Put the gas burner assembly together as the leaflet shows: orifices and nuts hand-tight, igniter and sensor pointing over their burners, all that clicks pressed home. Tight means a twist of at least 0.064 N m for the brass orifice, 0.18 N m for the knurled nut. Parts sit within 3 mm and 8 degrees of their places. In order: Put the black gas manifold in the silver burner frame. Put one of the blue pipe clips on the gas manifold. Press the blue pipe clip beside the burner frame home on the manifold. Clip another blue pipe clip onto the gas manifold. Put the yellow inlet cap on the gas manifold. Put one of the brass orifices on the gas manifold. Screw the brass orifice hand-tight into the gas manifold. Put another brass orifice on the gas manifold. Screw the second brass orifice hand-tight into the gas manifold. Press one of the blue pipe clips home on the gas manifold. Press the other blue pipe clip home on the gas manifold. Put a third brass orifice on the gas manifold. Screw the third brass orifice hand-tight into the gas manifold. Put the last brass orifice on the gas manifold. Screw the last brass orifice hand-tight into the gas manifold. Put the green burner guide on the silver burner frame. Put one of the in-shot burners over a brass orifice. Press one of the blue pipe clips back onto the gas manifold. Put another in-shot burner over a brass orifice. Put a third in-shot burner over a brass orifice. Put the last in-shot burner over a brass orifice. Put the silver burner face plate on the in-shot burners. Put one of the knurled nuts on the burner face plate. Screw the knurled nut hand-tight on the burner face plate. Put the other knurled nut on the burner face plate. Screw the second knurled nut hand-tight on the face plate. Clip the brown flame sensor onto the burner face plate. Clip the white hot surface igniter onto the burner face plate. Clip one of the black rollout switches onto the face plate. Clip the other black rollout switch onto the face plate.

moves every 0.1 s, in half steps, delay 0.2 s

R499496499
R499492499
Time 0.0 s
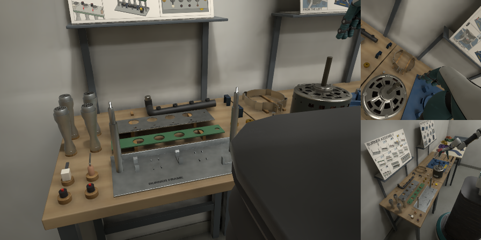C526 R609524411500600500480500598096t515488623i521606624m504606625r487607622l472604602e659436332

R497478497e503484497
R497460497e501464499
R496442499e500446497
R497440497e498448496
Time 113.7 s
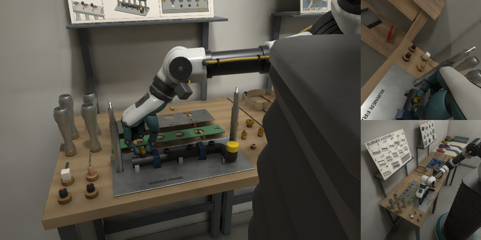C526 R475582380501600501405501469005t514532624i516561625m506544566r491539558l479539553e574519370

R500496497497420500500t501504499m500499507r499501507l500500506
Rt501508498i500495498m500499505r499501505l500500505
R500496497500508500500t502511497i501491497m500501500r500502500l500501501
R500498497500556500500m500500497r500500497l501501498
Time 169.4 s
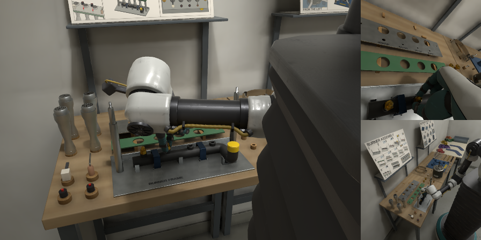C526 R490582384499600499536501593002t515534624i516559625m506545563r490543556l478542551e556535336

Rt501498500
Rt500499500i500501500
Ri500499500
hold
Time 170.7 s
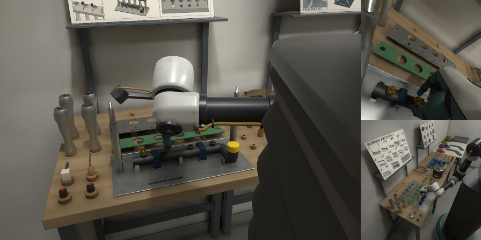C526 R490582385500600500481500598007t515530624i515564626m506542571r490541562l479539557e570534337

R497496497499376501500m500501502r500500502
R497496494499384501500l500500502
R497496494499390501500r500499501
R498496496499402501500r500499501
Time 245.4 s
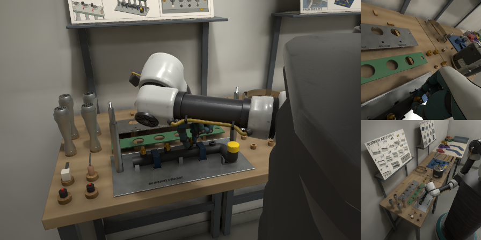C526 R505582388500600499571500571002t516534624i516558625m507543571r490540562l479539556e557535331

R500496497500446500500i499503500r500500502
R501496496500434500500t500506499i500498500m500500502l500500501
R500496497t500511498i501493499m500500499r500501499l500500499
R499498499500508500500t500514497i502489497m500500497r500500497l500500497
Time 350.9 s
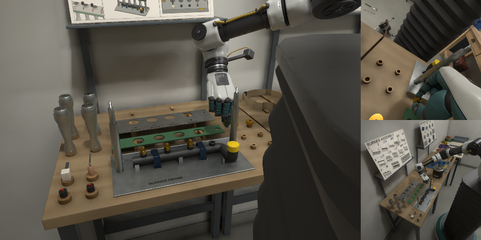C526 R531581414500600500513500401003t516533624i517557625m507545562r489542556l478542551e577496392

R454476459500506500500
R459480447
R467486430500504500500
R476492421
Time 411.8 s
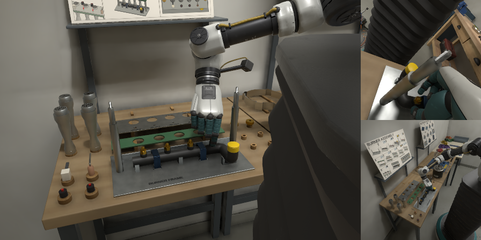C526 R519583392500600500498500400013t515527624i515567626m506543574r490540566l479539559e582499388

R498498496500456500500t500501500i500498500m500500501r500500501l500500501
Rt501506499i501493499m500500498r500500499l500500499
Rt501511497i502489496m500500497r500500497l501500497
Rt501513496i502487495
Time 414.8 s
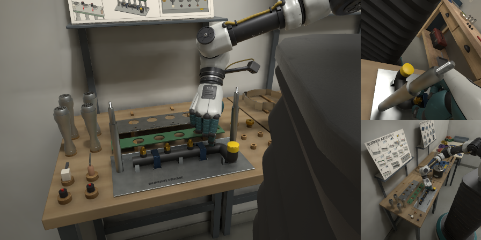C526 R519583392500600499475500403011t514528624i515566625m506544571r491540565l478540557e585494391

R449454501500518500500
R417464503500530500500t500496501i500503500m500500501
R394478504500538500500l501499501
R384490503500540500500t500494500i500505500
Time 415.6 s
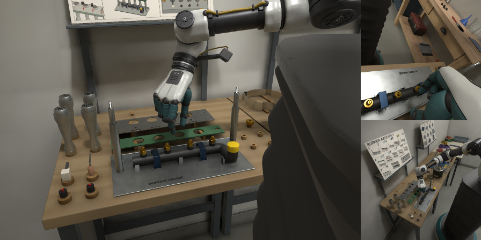C526 R494574394500600499447499415020t514522624i515571625m506544574r490540566l479539560e575503388

Rt500499500
hold
hold
hold
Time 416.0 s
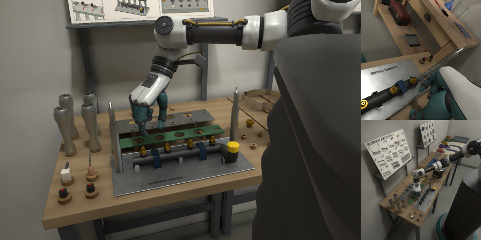C526 R480575394500600499434499425024t515520624i515574625m506544574r490540566l479539560e565512381

hold
hold
hold
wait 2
B500500495
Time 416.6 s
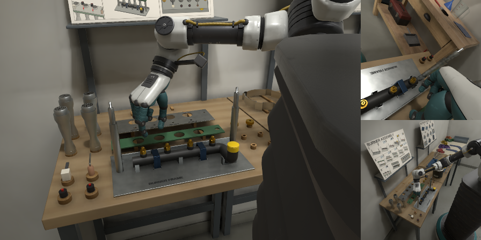C526 R481575394500600499434499425024t515519624i515574625m506544574r490540566l479539560e565512381

B499500482
B498500464
B498501448
B498501439
B497501438
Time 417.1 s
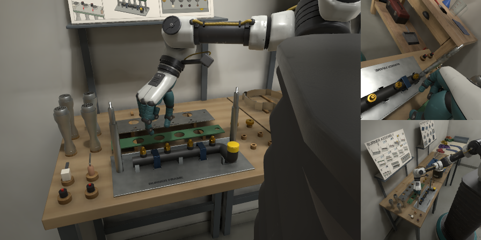C526 R485575396500600499431499427024t515519624i515574625m506544574r490540566l479539560e571512380

B497501445
B498501457
B500500476
hold
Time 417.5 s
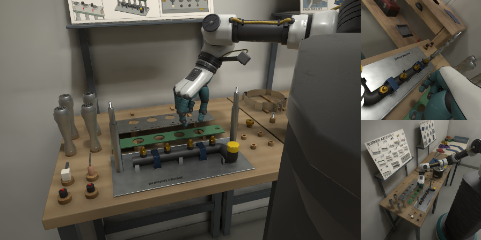C526 R509575406499600499419499441024t515519624i515574625m506544574r490540566l479539560e589512375

hold
hold
hold
hold
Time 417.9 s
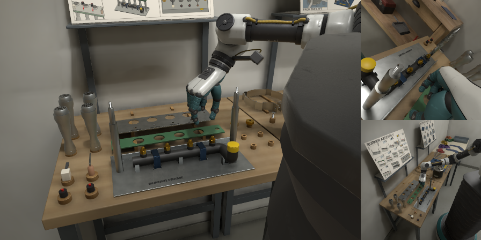C526 R515575408499600500416499445024t515519624i515574625m506544574r490540566l479539560e593512373

R470500499500510500500
R438508504500522500500
R405516509500532500500
R396520514501536499500
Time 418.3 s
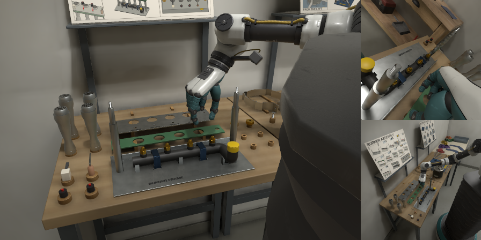C526 R513576408499600500416499446024t515519624i515574625m506544574r490540566l479539560e592513373

R404520513501534499500
R424518513503528500500
R458510507503518500500
R484502502
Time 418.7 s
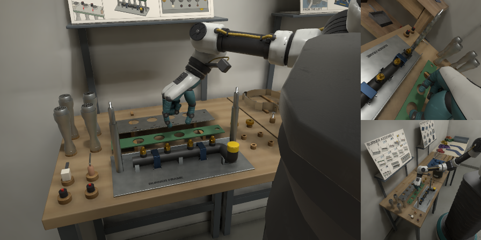C526 R495580410500600499406500466024t515519624i515574625m506544574r490540566l479539560e573521367

hold
hold
hold
hold
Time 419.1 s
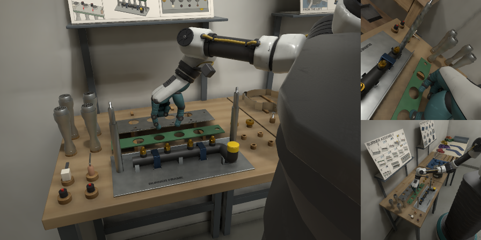C526 R489581412500600500404500474024t515519624i515574625m506544574r490540566l479539560e568522365

R500518500
R501536499
R501542499
R500530497
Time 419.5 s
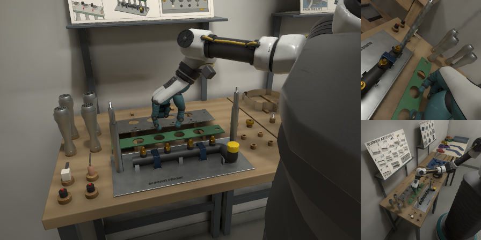C526 R490584412500600500404500474024t515519624i515574625m506544574r490540566l479539560e567522365

R499518499
R500510497
hold
hold
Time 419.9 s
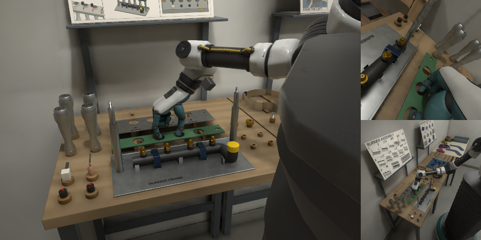C526 R490590412500600500404500474024t515519624i515574625m506544574r490540566l479539560e564522364

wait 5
R501496499t500506500i500495500
hold
Rt500505500i500495500
Rt500504500i500495500
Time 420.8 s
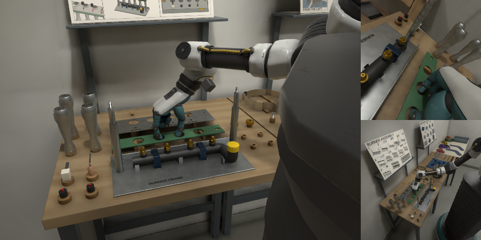C526 R490590412500600500404500474020t515522624i515571626m506544574r490540566l479539560e564522364

Rt500504500i500495500
Rt500499500i500495500
Rt500503499i500497499
Rt501508498i501493498m500500499r500500498l500500498
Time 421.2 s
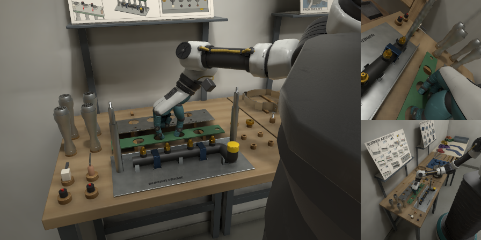C526 R490590412500600500404500474014t515526625i515566626m506544574r490540566l479539560e564522364

Rt501514497i502489497m500500497r500500497
Rt501514497i502488497l501500497
Rm500500497r500500497
Ri501487496m500500497r500500497l501501497
Rm500500497r500500497
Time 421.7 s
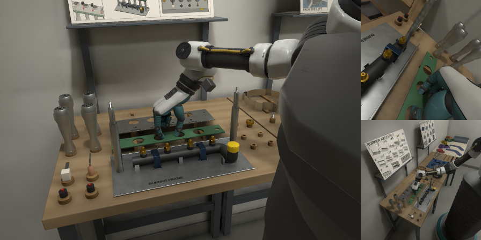C526 R490590412500600500404500474012t515527624i516565625m506544571r490540563l479539557e564522364

Rm500500497r500500497l500500498
Rm500500497r500500497l500500498
hold
R500492497m500500497r499501498l500501498
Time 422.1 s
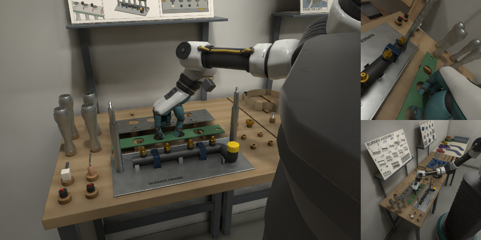C526 R490590412500600500404500474012t515527624i515565625m507544568r491540560l479539554e564522364

R500488497
R500484497
R501482499m500501498r500501499l500501499
R501482499
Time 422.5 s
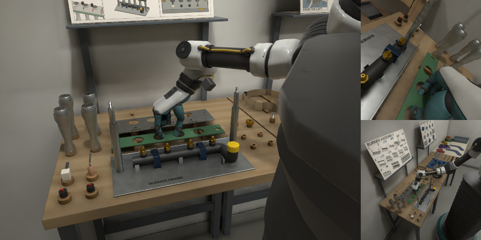C526 R490589412500600500404500474012t515527624i515565625m507544564r490541557l479540552e564522364

R501482499
R500486497r500501499
hold
hold
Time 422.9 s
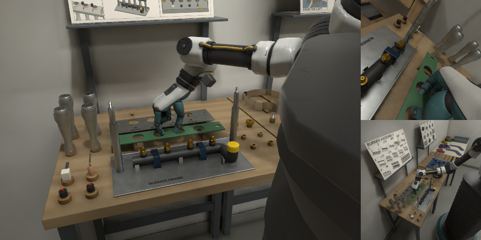C526 R490587412500600500404500474013t515527624i515565625m507545563r490542557l478541551e566522364

R501474496
R504448490
R508424483
R512414473497498500500
R513406466
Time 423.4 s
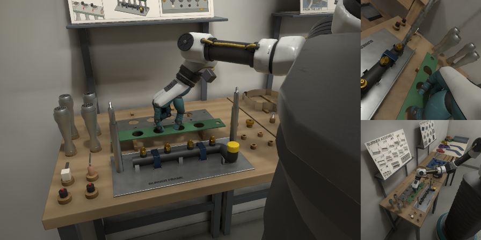C526 R490584412500600500404500474013t515527624i515565625m507545563r490542556l478541551e568522364

R515404461
R513404460
R512404462499498499500
R508404460496498499500
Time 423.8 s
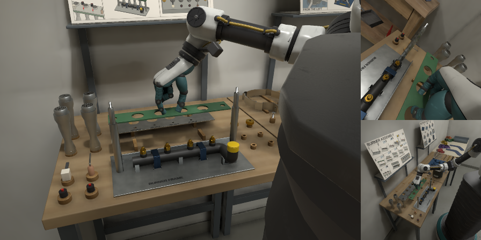C526 R492566406500600500404500473013t515527624i515565625m507545563r490542556l478541551e578520367

R508412457
R509434450496500499500
R510460443
R511490445
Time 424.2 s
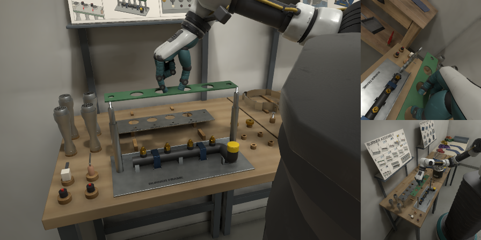C526 R494550399500600499404500472013t515527624i515565625m507545563r490542556l478541551e586515372

R510508452499500499500
R505510469
hold
hold
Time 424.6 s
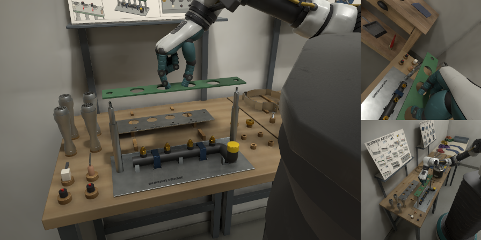C526 R497545388501600497404500472013t515527624i515565625m507545563r490542556l478541551e590516370

R500498500
hold
hold
Rt500513496r500501500
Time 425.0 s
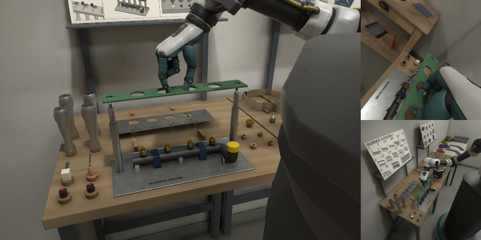C526 R497546387501600497404500472013t515527624i515565625m507545563r490542556l478541551e590517369

R498500496
R498502496
R500504497
R500504500500502500500
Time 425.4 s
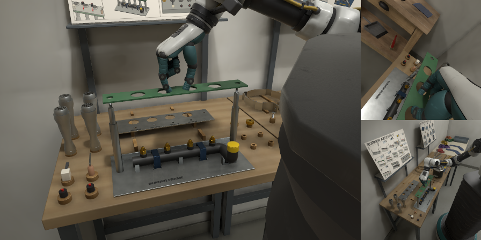C526 R497546387501600497404500472013t515527624i515565625m507545563r490543556l478541551e591517369

R499504499
R499504499
R500504497
R500504497
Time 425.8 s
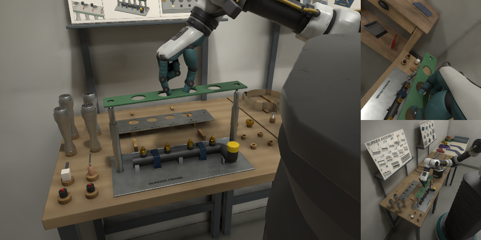C526 R497548387501600497404500473013t514527624i515565625m507545563r490543556l478541551e591517368

R498506496
R497506497
R499506499
R499504499
